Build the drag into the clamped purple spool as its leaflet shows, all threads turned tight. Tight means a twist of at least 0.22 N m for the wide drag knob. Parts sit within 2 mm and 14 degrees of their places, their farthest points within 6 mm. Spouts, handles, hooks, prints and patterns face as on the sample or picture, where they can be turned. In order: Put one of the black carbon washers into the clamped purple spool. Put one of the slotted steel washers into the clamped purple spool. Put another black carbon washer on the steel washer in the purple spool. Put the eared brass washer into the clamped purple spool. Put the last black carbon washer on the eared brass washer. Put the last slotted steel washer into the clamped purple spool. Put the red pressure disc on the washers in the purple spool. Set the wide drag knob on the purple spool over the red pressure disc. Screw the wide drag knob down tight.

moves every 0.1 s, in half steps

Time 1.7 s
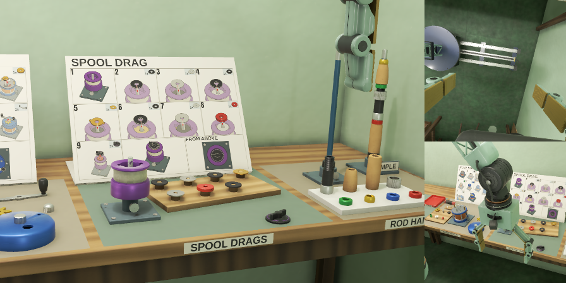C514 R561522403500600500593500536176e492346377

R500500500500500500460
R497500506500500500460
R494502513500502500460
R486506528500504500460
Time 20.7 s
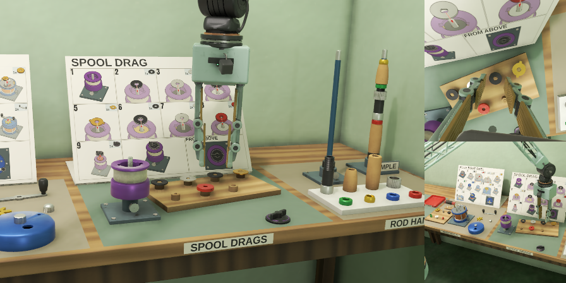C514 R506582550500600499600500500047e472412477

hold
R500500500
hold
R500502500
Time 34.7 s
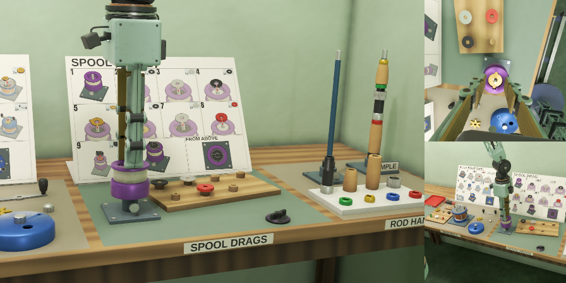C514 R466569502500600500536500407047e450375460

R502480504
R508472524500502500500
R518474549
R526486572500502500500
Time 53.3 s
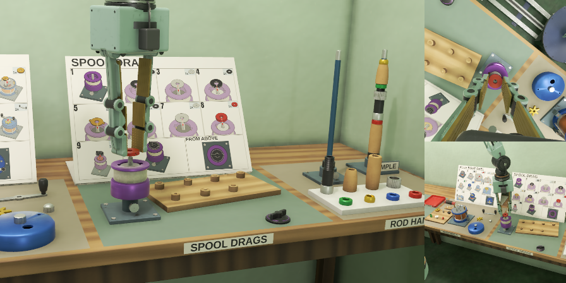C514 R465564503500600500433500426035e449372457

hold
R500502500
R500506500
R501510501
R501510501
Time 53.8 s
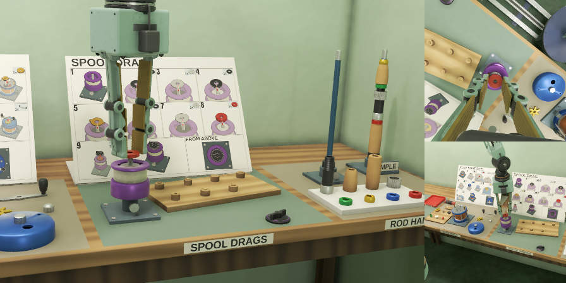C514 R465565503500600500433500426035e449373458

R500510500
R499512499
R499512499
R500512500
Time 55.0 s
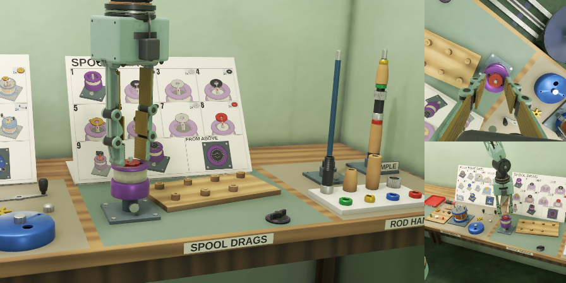C514 R466567503500600500433500426049e450375460

R528472499
R556474497
R582486498
R596496498
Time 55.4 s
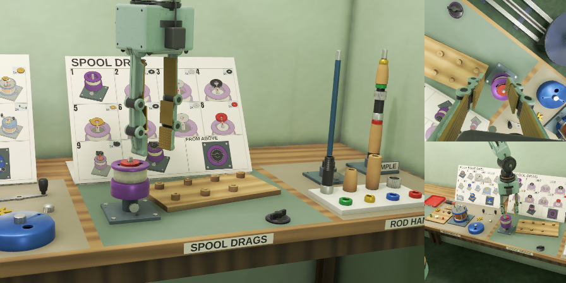C514 R479563502500600500433500426055e456372455

R603504499500502500500
R605506497
R603510496
R602512497
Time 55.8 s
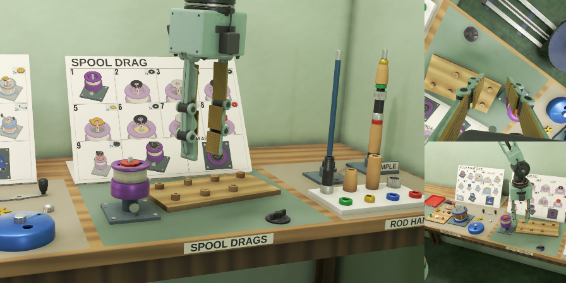C514 R502564502498600500433499426055e471377452

R602516497
R600522499501502496500
R598532499
R592542497
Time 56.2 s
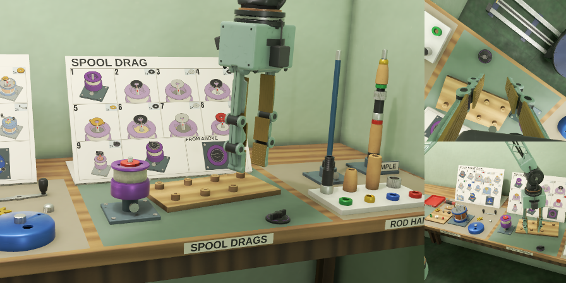C514 R523570502498600500432499427055e485385450

R579552499
R564560498501502496500
R541560499
R521554500
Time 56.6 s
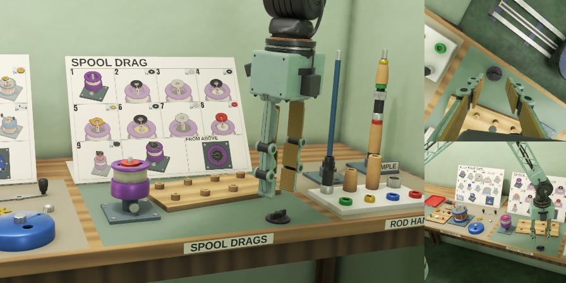C514 R535582501498600500431498427055e496397452

R507538501
R500524500
hold
hold
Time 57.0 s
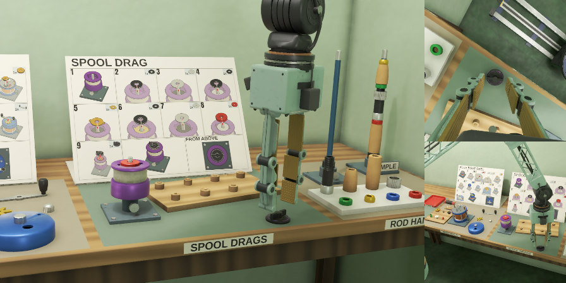C514 R536587501500600500431500427055e498401454

hold
hold
R500510500
R500518500
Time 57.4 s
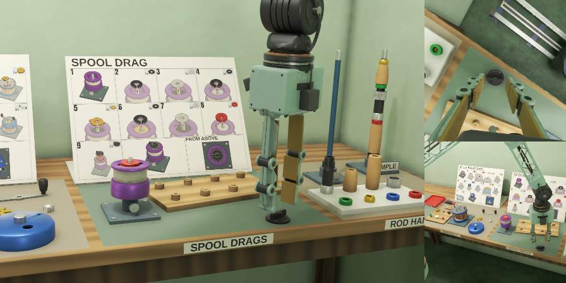C514 R536588501500600500431500427055e498401454

R500524500500502500500
R500522500
R500516500
R500510500
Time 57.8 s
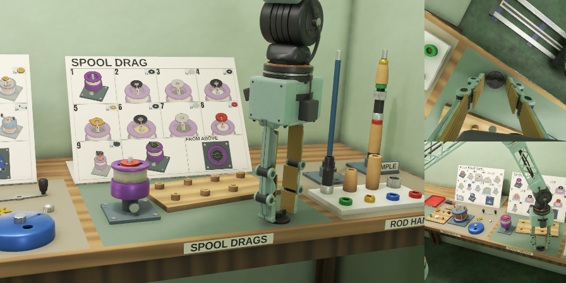C514 R536592501500600500431500428055e499405456

R500504500500500500500
hold
hold
R500498500500500500475
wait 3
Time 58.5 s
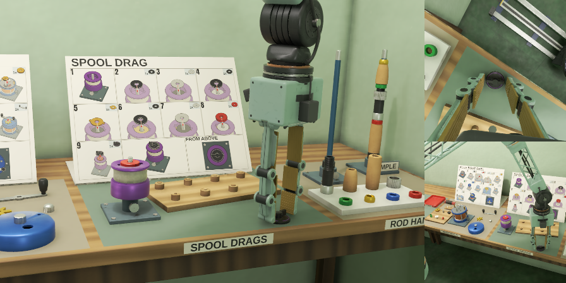C514 R536592501500600500431500428055e499405456

hold
hold
hold
hold
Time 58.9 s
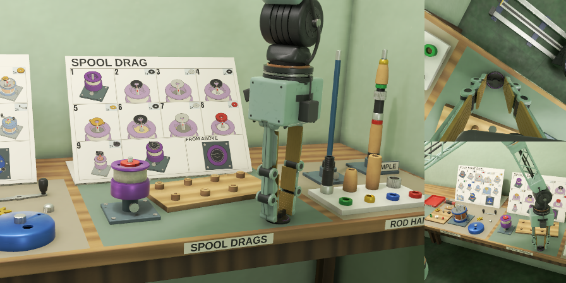C514 R536592501500600500431500428043e499405456

R500498500
R500490500500498500500
R499476499500494500500
R494458500500482500500
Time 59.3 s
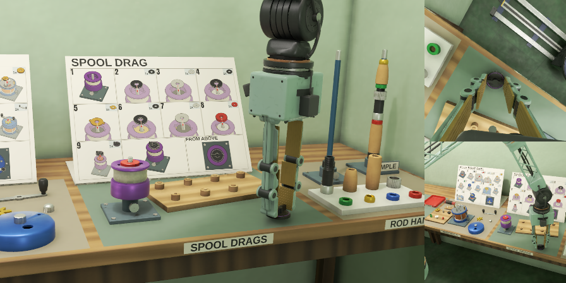C514 R536588501500600500434500425043e498403455

R487444499500472500500
R479440500499466501500
R470444500499462501500
R462450503499462501500
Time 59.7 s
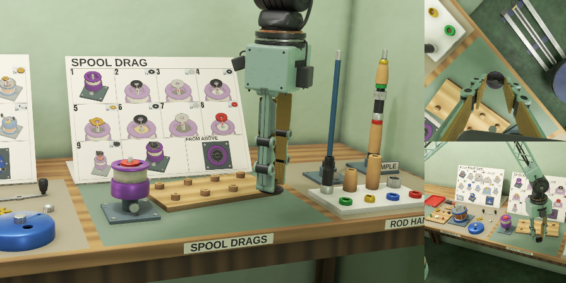C514 R531576501500600501456501410043e493393451

R455456502497462500500
R450460501497462500500
R448466501499464501500
R445472502499464501500
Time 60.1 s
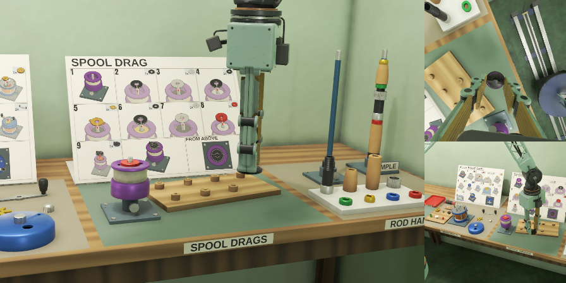C514 R520568502501600500483501402043e484384450

R443476500497462503500
R439480502497462503500
R438482500500462503500
R439486502500462503500
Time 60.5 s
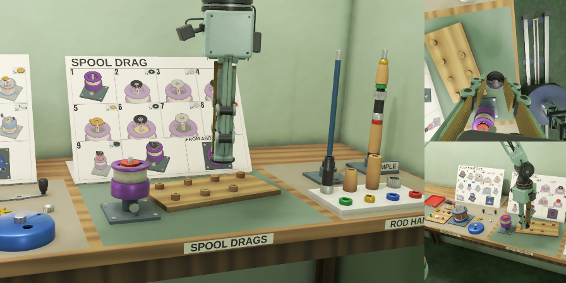C514 R506563502501600500512500401043e475378450

R438486500499464501500
R439490502499464501500
R438492500499462501500
R436494502500462503500
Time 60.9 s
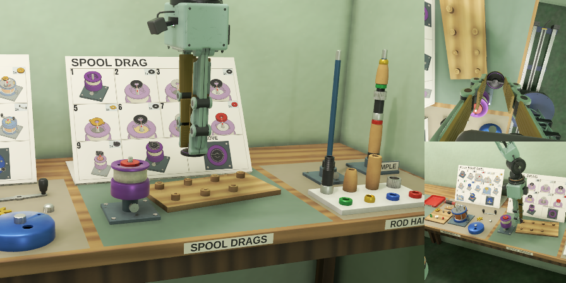C514 R493561502501600500540500408043e466374451

R435496501500464503500
R436494502500464503500
R438496500499462501500
R438498500499462501500
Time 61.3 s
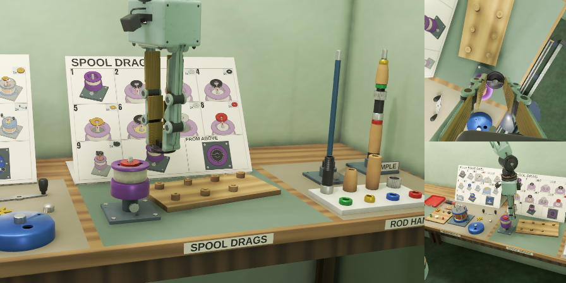C514 R479560502501600500564499423043e457371453

R438500500499464501500
R439502502500470503500
R446508503500476503500
R465512500500486503500
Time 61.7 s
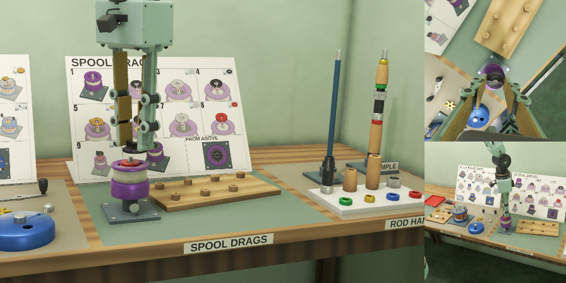C514 R467561502501600500579499439043e449370455

R482512500
R496508499
R500502500499500501500
hold
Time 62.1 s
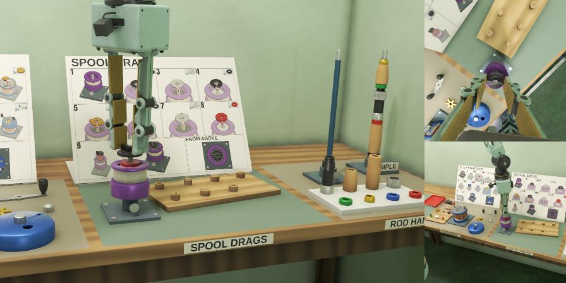C514 R465563502500600500579500439043e449371456

hold
R500502500
R500504500
R501506499
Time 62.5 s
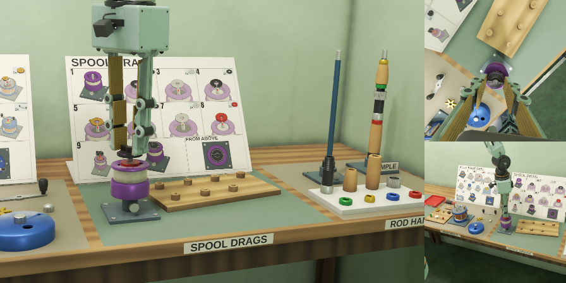C514 R465563502500600500579500439043e449371457

R501508499
R500510500
R500510500
R500510500
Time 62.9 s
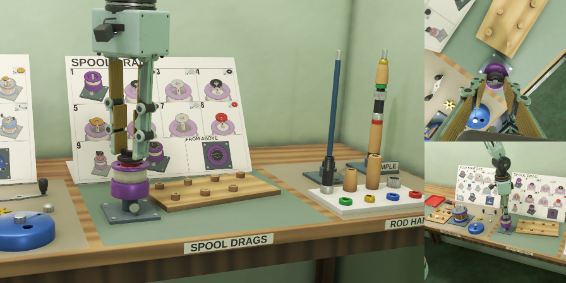C514 R465565502500600499579500439043e449373458

hold
R500500500
hold
hold
